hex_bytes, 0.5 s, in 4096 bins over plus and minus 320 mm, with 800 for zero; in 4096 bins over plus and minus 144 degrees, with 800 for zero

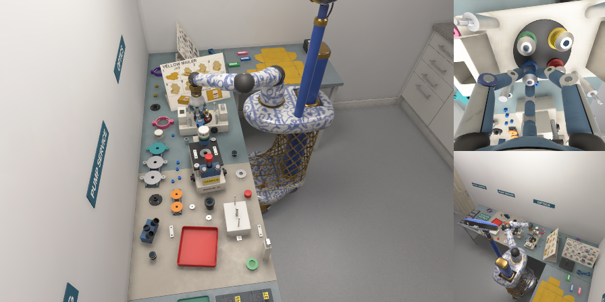R -169 1167 1326, 0 100 1, 88 1 -47, 23, tips 0 -19 146, 18 10 147, -16 10 147. Base. Camera 2093, 0 75 66, 100 0 0

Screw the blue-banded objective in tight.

8008008008007FF802BC48007D37FE8208157FE7CF818800800800800
